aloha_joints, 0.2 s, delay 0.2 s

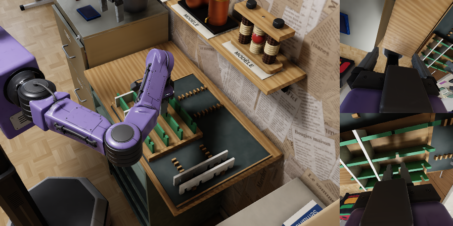R joints 81 80 98 117 -56 -110 86, 433 -351 116, 0 0 -100, -23 -97 0, 24. L joints 141 2 40 74 2 -91 65, 537 40 284, 0 0 -100, 0 -100 0, 94. Torso joints 777. Base. Camera -134 -987 1019, 47 49 -74, 72 -69 0
[2.467, 0.032, 0.690, 1.294, 0.029, -1.590, 1.140, 1.00, 1.419, 1.401, 1.710, 2.045, -0.979, -1.921, 1.494, 0.26, 0.777, 0.000, 0.000, 0.000]

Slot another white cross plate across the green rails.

[2.467, 0.031, 0.691, 1.294, 0.029, -1.589, 1.141, 1.00, 1.443, 1.623, 1.675, 1.899, -0.974, -1.885, 1.111, 0.26, 0.777, 0.000, 0.000, 0.000]
